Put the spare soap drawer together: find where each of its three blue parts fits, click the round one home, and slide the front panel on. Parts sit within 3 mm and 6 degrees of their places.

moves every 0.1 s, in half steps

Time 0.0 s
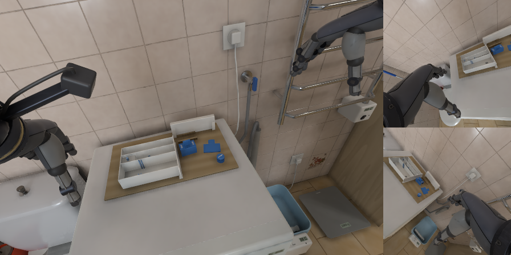C539 R558551339500600500447500585096t515488623i521606624m504606625r487607622l472604602e645505283 L440561299500600500553500415096t515512623i521394624m504394625r487393622l472396602e419547214

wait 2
Li501500500r500511501l500502501
Li502500500m501500500r500542494l502524507
Li502500500m502500500r502563467l506554496
Lr503550448l507561468
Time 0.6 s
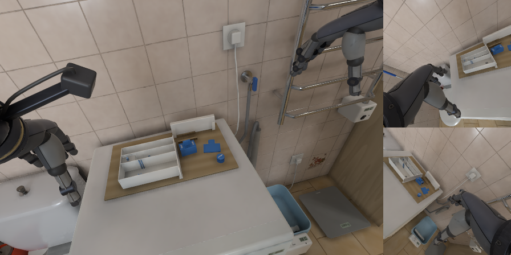C539 R558551339500600500447500585096t515488623i521606624m504606625r487607622l472604602e645505283 L440561299500600500553500415096t515512623i522395624m505394625r487424620l473411608e419547214

Ll505538455
Ll501510466
Ll500499484
Lr500500495l500499494
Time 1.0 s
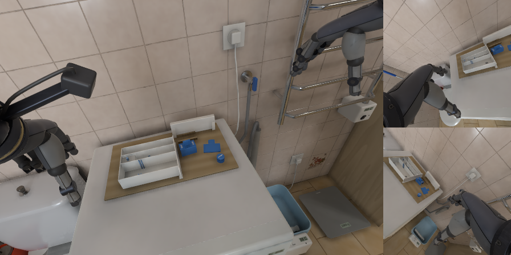C539 R558551339500600500447500585096t515488623i521606624m504606625r487607622l472604602e645505283 L440561299500600500553500415096t515512623i523394624m506394625r490460571l478461563e419547214

hold
Ri501500500r500489501l500498501
Ri502500500m501500500r500458494l502476507
Ri502500500m502500500r502437467l506446496 Ll500500499
